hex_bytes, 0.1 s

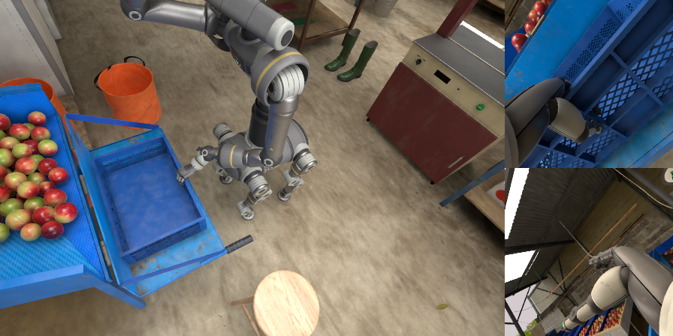R -205 190 743, 34 -17 -92, -89 -38 -26, 81, tips 13 -10 103, 18 89 104, 3 90 105, -11 90 102, -24 88 86. L -213 1179 686, -18 96 -20, 87 25 42, 9, tips 13 -23 104, 23 -44 104, 3 -44 104, -11 -44 101, -21 -48 91. Camera 1272, 9 83 55, 99 -11 0

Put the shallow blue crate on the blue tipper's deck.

80080080080080080000080080080080080080080080080080080080080080080080080B81F800800800FFF8117F47F0800800800800800800800800800800800800
